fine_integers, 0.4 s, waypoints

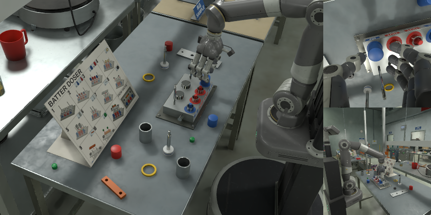R 410 -105 935, 5 8 -100, 46 88 10, 51, tips 0 -38 176, 30 35 178, 0 36 178, -30 35 178. Base. Camera 352 1274 2017, 13 -71 -69, -98 -20 3
41034,-10484,93476,7415,30178,1415,5077,0,-3804,17617,3034,3502,17764,0,3603,17800,-3034,3455,17758,0,0,0

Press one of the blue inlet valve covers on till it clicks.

42650,-7386,93896,7414,30199,1416,5062,0,-3795,17629,3034,3489,17762,0,3677,17853,-3034,3497,17766,-3,0,0
